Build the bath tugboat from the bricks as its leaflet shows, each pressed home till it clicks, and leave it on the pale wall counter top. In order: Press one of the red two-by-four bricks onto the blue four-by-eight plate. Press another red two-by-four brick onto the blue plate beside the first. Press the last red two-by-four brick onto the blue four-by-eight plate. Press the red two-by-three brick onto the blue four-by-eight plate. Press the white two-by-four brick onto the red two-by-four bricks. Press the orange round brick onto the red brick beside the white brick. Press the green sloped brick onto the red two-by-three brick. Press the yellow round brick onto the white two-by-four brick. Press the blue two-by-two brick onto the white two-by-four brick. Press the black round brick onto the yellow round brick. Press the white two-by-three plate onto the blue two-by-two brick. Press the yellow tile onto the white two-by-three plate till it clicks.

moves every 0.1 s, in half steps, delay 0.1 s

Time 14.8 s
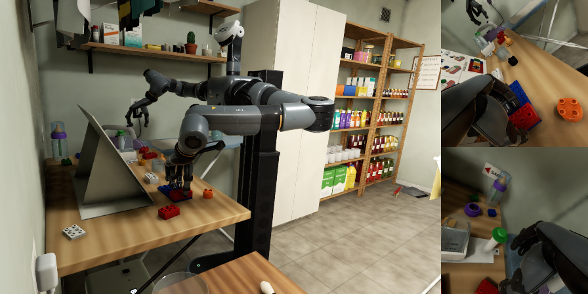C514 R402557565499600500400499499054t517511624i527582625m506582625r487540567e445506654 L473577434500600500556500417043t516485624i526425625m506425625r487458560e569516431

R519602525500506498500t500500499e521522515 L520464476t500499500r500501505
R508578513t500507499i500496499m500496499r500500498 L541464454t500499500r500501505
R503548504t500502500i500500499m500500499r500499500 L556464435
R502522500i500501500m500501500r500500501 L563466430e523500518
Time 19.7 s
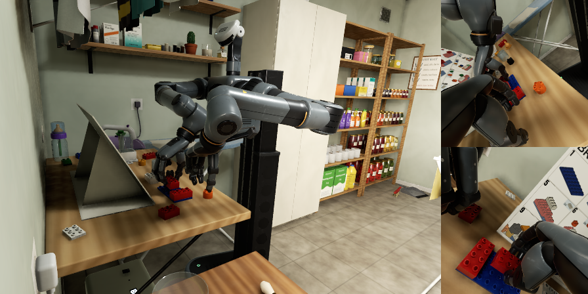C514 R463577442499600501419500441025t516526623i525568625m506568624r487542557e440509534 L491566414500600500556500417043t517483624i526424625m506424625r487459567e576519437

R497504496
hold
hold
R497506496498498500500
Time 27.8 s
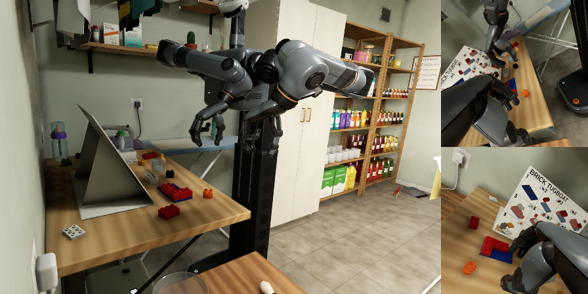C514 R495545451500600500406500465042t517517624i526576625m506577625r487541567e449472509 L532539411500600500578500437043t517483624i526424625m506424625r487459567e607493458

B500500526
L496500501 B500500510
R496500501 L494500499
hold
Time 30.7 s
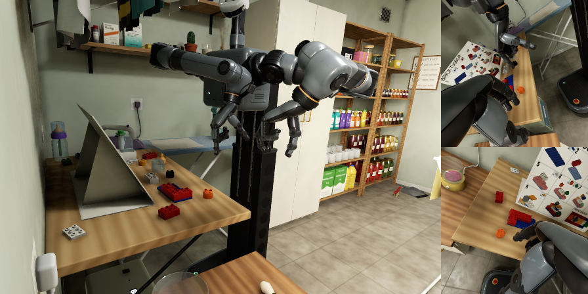C514 R513547458549587504415548478071t517487622i529605624m506544575r487541567e438476511 L538539411500600500581500441043t517483624i526424625m506424625r487459567e611492461

R558452532520544417500e436534542
R551430524525552412500e435534548
R536412510531562409500e435538556
R515398493537570408500e434544566
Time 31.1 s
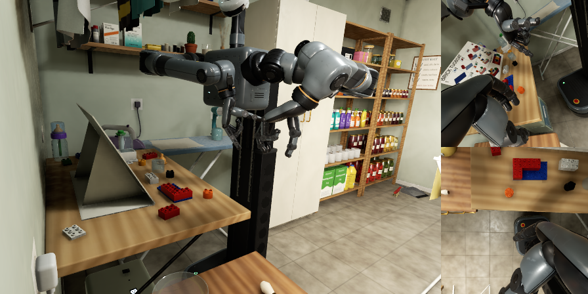C514 R527533464590542487459590514071t517487622i529605624m506544575r487541567e424483521 L538539411500600500581500441043t517483624i526424625m506424625r487459567e611493461

R486390478543574407500e438544574
R455394465551580406500e443548581
R421410453557584407500e448548588
R389434446561584408500e455546593
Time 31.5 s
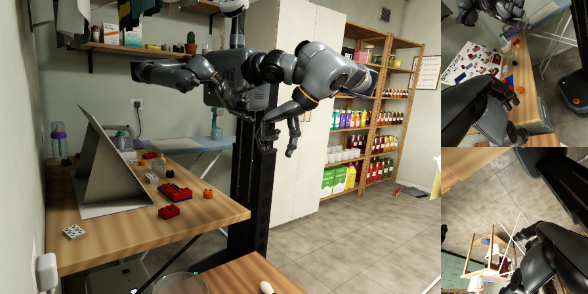C514 R521508456579494439542578546071t517487622i529605624m506544575r487541567e411491538 L538539411500600500581500441043t517483624i526424625m506424625r487459567e611492461

R363464449568586411500e462544598
R347500460571584417500e471542601
R337538476573584420500e479538601
R341572497576580424500
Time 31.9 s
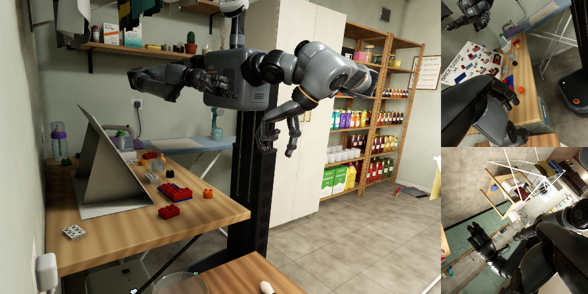C514 R489504444521506402597509522071t517487622i529605624m506544575r487541567e404499559 L538539411500600500581500441043t517483624i526424625m506424625r487459567e611492461

R352598522577578430500
R370614547576574436500e498518592
R392624570575568442500e503516589
R418626589572560449500e508508578
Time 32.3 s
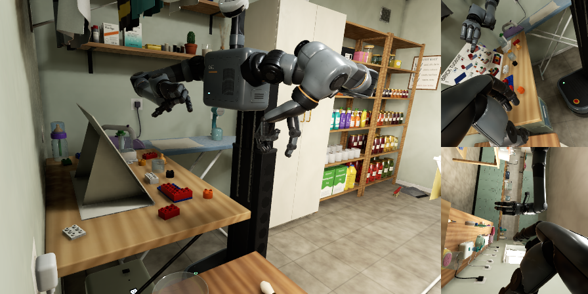C514 R457528451485561422583466457071t517487622i529605624m506544575r487541567e403502579 L538539411500600500581500441043t517483624i526424625m506424625r487459567e611492461

R440616600567554456500e508500570
R459604603563548463500e509498561
R475588600555542468500
R488572593550536475500
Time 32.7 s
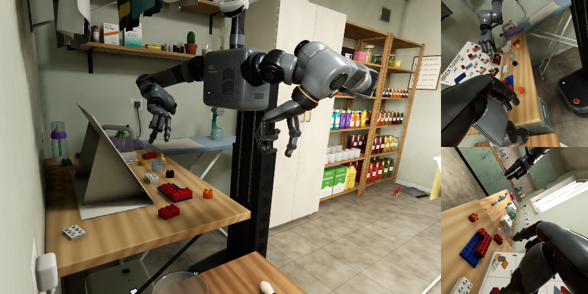C514 R445554475488594467548476415071t517487622i529605624m506544575r487541567e405502594 L538539411500600500581500441043t517483624i526424625m506424625r487459567e611492461

R496556582541528481500e507492529
R499540565532520484500e506496525
R502526544523512490500e503496518
R500512524513506496500
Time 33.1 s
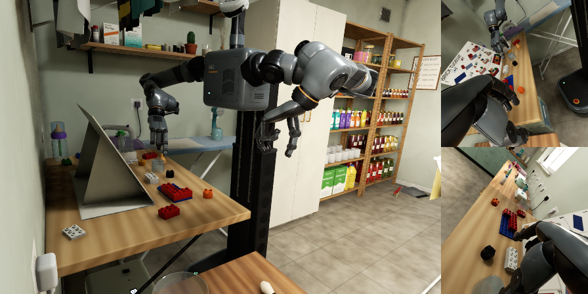C514 R444565492499600496528497404071t517487622i529605624m506544575r487541567e406500599 L538539411500600500581500441043t517483624i526424625m506424625r487459567e611492461

R500504510
hold
hold
hold
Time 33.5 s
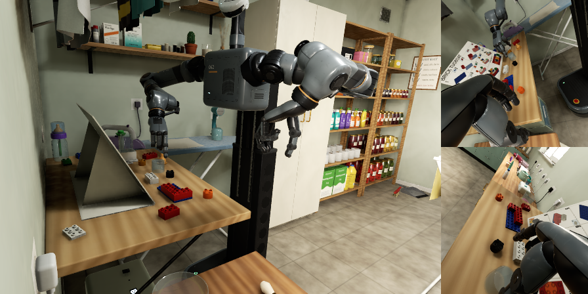C514 R444566494500600500527500404071t517487622i529605624m506544575r487541567e406500600 L538539411500600500581500441043t517483624i526424625m506424625r487459567e611492461

hold
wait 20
R500492500t500508502i500499501
R495486507500498498500t500513502i499493501
R480490524502492498500t500517501i499488501
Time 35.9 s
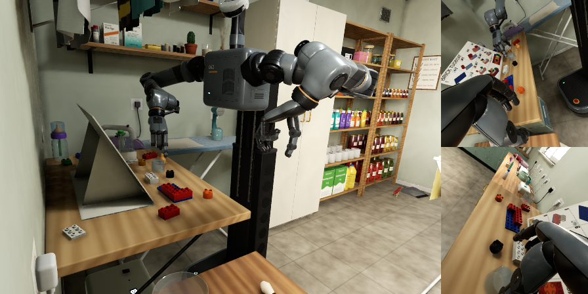C514 R444565495500600500527500404062t517494623i529602625m506544575r487541567e406498600 L538539411500600500581500441043t517483624i526424625m506424625r487459567e611492461

R463500543504484497500t500512500i499490500
R449510566505478495500t500510500i499493499
R440516586505472493500t500507500i499492499
R442508597503472493500t500508500i499489500
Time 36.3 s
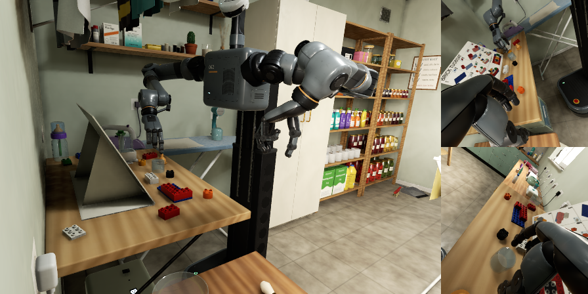C514 R433566509503600503543501410041t517509624i527589625m506544575r487541567e407483610 L538539411500600500581500441043t517483624i526424625m506424625r487459567e611492461

R450502606501476496500t500502500i500499500
R464506610500478500500t500510499i499494500m500500499r500500499
R477516614498478502500t500499500i500498500m500501500r500499500
R488528606496482503500t500501500i500496500
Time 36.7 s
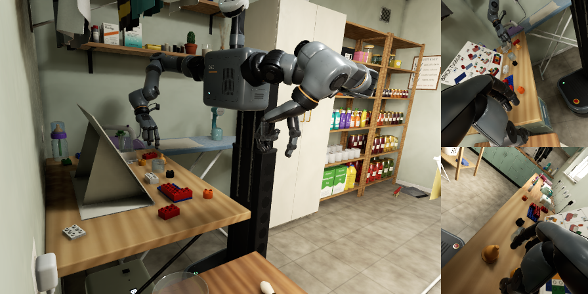C514 R425568532503600502557500418030t517516623i527581625m506544575r487540566e416469622 L538539411500600500581500441043t517483624i526424625m506424625r487459567e611492461

R496538592496486503500t500504500i499493500m500500499
R499536565498490502500t501516498i499484498m500500497r500500497
R500526535500494502500t500502500i500497500m500499500r500501500
R500514514t500493500i501505500
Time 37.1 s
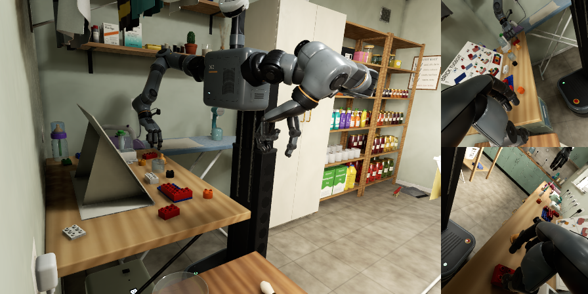C514 R424575547500600499563499423017t517524623i526570624m506544573r487540565e421466626 L538539411500600500581500441043t517483624i526424625m506424625r487459567e611492461

R501504504502498500500m500500502
hold
Rt500498500
R500502500t500503500i500497500
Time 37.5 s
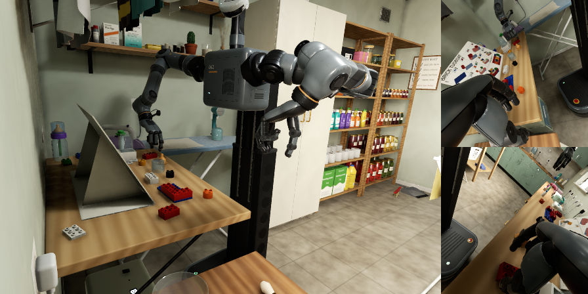C514 R424576547501600500564500423031t517514623i526579625m506544575r487541567e420466626 L538539411500600500581500441043t517483624i526424625m506424625r487459567e611492461

R494516501t500506500i500496500m500500499
R490528502500502502500t500503500i500498500m500500499
R492532501t500504500i500496500
R496532501t500499500i500499500m500500501
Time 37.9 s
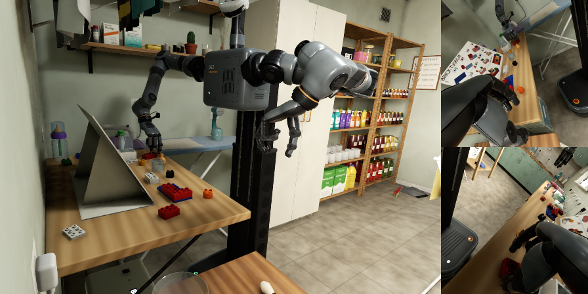C514 R423581548500600500564500423025t517518623i526575625m506544574r487541567e419470625 L538539411500600500581500441043t517483624i526424625m506424625r487459567e611492461

R500520500t500499500i500501500
Ri500502500
Ri500501500
hold
Rt500502500i500497500
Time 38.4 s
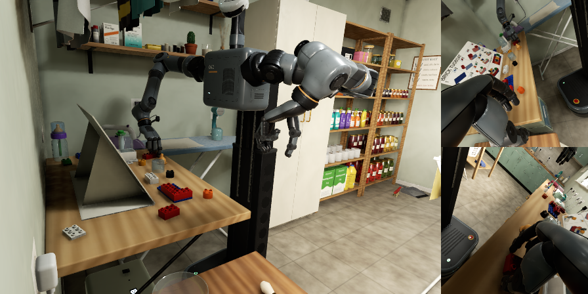C514 R423583548500600500564500423026t517517623i526576625m506544575r487541567e418471624 L538539411500600500581500441043t517483624i526424625m506424625r487459567e611492461

Rt500505500i500495500
hold
Rt500504500i500495500
Rt500503500i500495500
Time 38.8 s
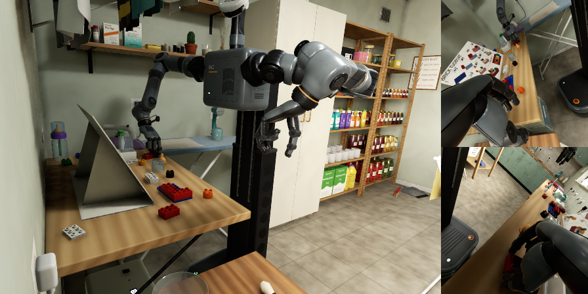C514 R423583548500600500564500423019t517522623i526570625m506544575r487541567e418471624 L538539411500600500581500441043t517483624i526424625m506424625r487459567e611492461

Rt500503500i500495500
Rt500504500i500495500
Rt500506499i499494498m500500499
Rt502518496i499482494m500500497r500500497
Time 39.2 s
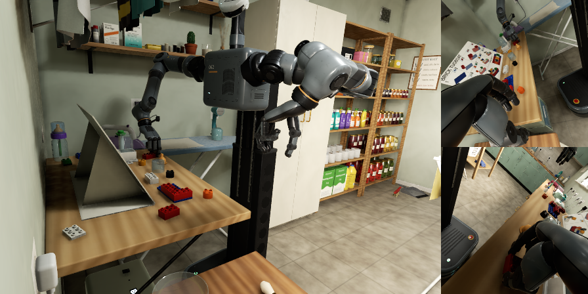C514 R423583548500600500564500423016t517523624i525567625m506544575r487541567e418471625 L538539411500600500581500441043t517483624i526424625m506424625r487459567e611492461

Rt503530490i498472488
R500498500t504532488i497470486m500500497r500500497
R500484500t505533488i497469486m500500497r500500497
R500466500t508532488m500500497r500500497
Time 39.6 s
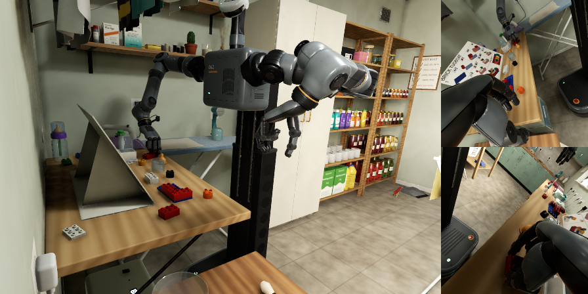C514 R422582548500600500563500423012t512526623i525565625m506544571r487541563e418470625 L538539411500600500581500441043t517483624i526424625m506424625r487459567e611492461

R503452495502498500500t509531489i497468485m500500497r500500497
R506442487500494500500t510531489m500500497r500500497
R517444458500484500500
R530452428500472500500m500500497r500501497
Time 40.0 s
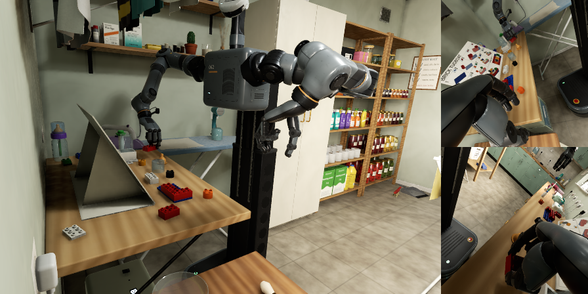C514 R424570543499600500568500427012t513526623i525565625m506544567r487541559e420466626 L538539411500600500581500441043t517483624i526424625m506424625r487459567e611492461

R540462406502464500500e449542452
R545470395502462498500t509532488m500500497e436554424
R546478389500460498500m500501498r500501499
R546484390498458500500
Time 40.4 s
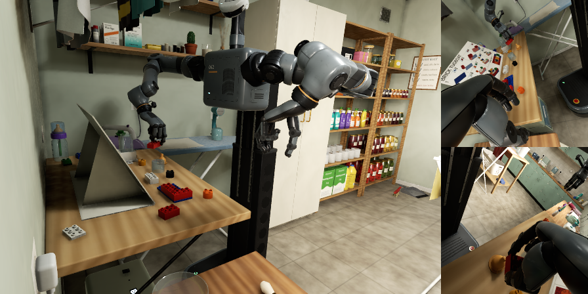C514 R434563521500600501586500450012t514526623i525565625m506544564r487542557e407477610 L538539411500600500581500441043t517483624i526424625m506424625r487459567e611492461

R548488392498458500500
R548492390498458500500
R550500390500458500500e481546357
R552506389500460500500t510532488e498536350
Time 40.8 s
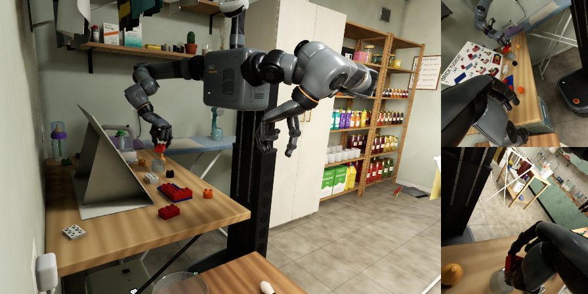C514 R445562497500600501598500480013t514526623i525565625m506545564r486543557e400490580 L538539411500600500581500441043t517483624i526424625m506424625r487459567e611492462

R552512389498460500500e517534351
R552516391498458498500e534534356
R551522396498460498500e551530359
R551530398498462500500
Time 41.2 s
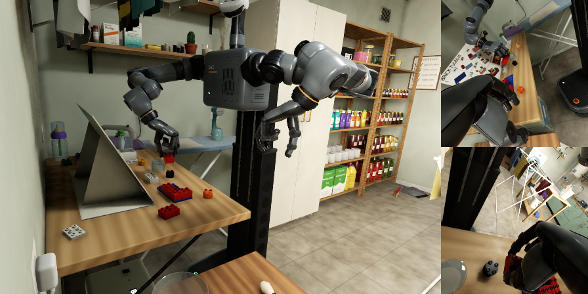C514 R456566472501600500599499512013t516525623i525565625m506545564r486543557e407497548 L538539411500600500581500441043t517483624i526424625m506424625r487459567e611493462

R545542407498464500500
R537550422498470500500
R524546451498482502500
R511536480498492502500
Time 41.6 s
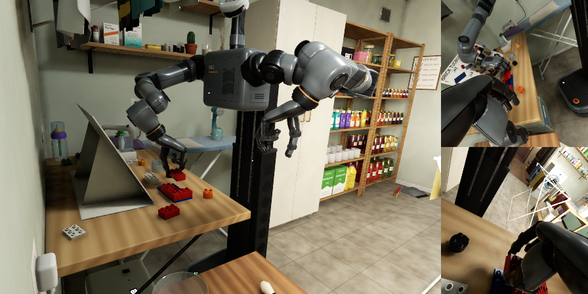C514 R465576456501600501594499534013t516525623i525565625m506545564r486543557e425503526 L538539411500600500581500441043t517483624i526424625m506424625r487459567e611493461

R501522496
hold
hold
hold
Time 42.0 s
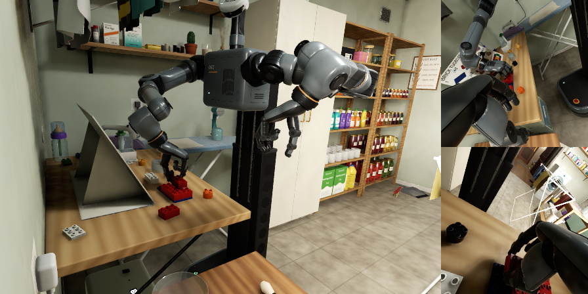C514 R465578455500600500594500535013t516525623i525565625m506545564r486543557e427504525 L538539411500600500581500441043t517483624i526424625m506424625r487459567e611493461

R492502491498494498500
R485504486499488496500
R490506492
R497508496500498500500
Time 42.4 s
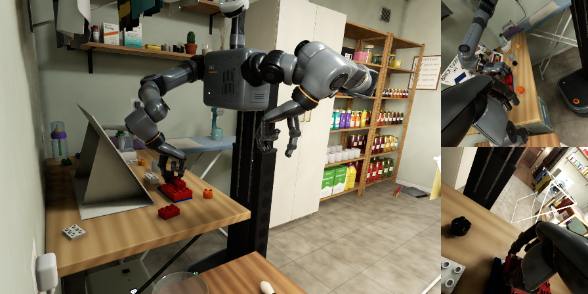C514 R463579453502600500592498539013t516525623i525565625m506545564r486543557e430505523 L538539411500600500581500441043t517483624i526424625m506424625r487459567e611493461

R500508498
R498506498
hold
hold
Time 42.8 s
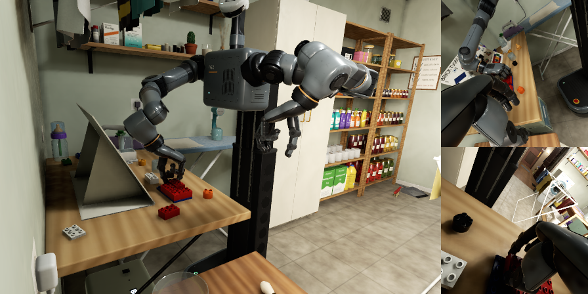C514 R463581453502600500592498540013t516525623i525565625m506545564r486543557e431505522 L538539411500600500581500441043t517483624i526424625m506424625r487459567e611493461

hold
R500500500t504517495i498483494
Rt500499500i500499500
Ri500501500
Rt500499500i500502500
Rt500499500i500502500
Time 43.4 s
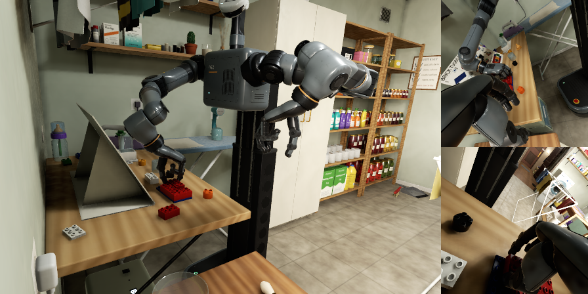C514 R463581453502600500592498540017t516523623i525568625m506545564r486543557e431505522 L538539411500600500581500441043t517483624i526424625m506424625r487459567e611493461

Rt500498500i500502500
Rt501494500i501507500m500499504r500499504
Rt501495500i500505500m500500506r500498506
Rt501497500m500500506r500498507
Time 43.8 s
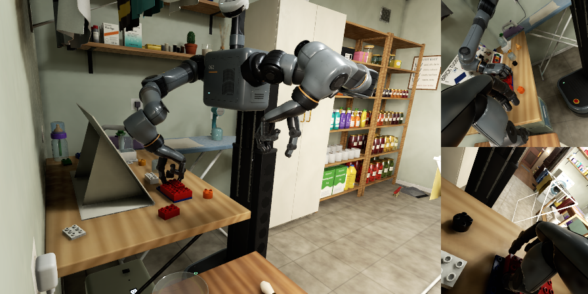C514 R463581453502600500592498540024t516518623i526574625m506544567r487541560e431505522 L538539411500600500581500441043t517483624i526424625m506424625r487459567e611493461

Ri500501500m500500506r500499505
Rm500499505r500500504
Rt500501500
R495500507m500500502
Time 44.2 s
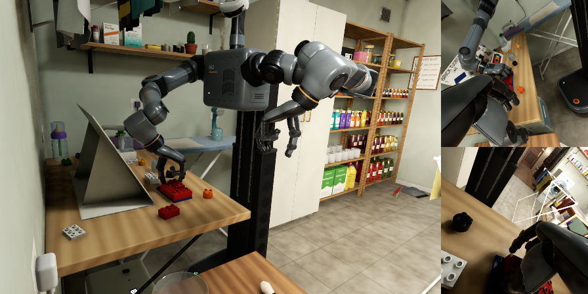C514 R463581453502600500592498540025t517518623i526574625m506544574r487540566e431505522 L538539411500600500581500441043t517483624i526424625m506424625r487459567e611493461

R487500517r500500501e480492514
R484500523
R490498524
R504502524
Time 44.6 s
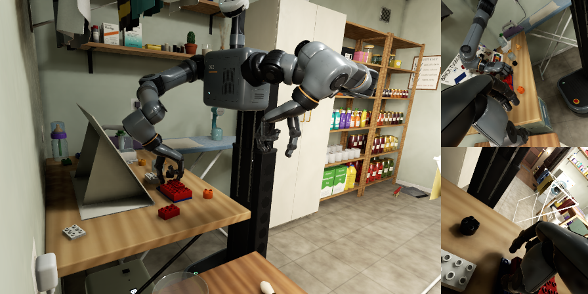C514 R460581457502600500592498540024t517518623i526574625m506544575r487540567e426504526 L538539411500600500581500441043t517483624i526424625m506424625r487459567e611492461

R521504525
R528504520
R524502508
R520500497
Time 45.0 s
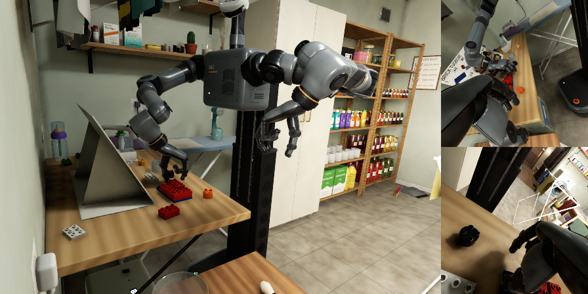C514 R465581461502600500592498540024t517518623i526574625m506544575r487540567e424505528 L538539411500600500581500441043t517483624i526424625m506424625r487459567e611492461

R514500489
R511500484
R509500484
R512498486
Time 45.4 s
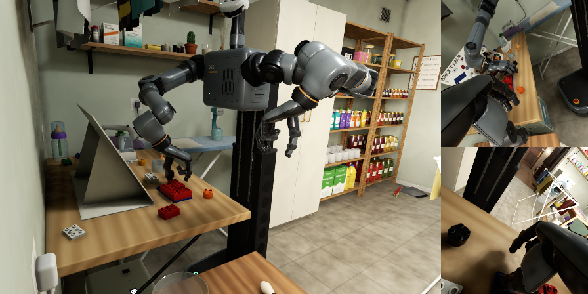C514 R468581458502600500592498540024t517518623i526575625m506544575r487540567e427506526 L538539411500600500581500441043t517483624i526424625m506424625r487459567e611492461

R512498486
hold
R496496503
R493484507
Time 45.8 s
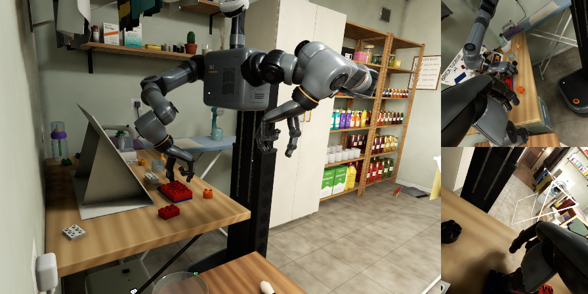C514 R469581456502600500592498540024t517518623i526574625m506544575r487540567e428506524 L538539411500600500581500441043t517483624i526424625m506424625r487459567e611492461

R495468507
R505464495
R521472478e515482479
R530486464
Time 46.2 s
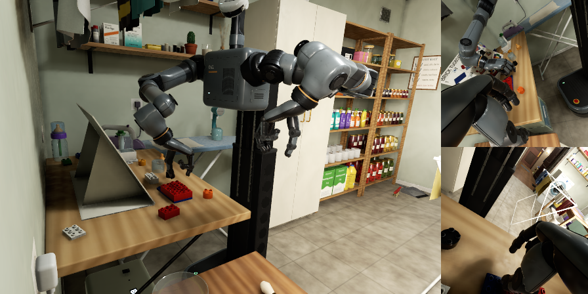C514 R470574455502600500592498540024t517518623i526574625m506544575r487540567e428503523 L538539411500600500581500441043t517483624i526424625m506424625r487459567e611492461

R533498458
R525502467
R512500488
hold
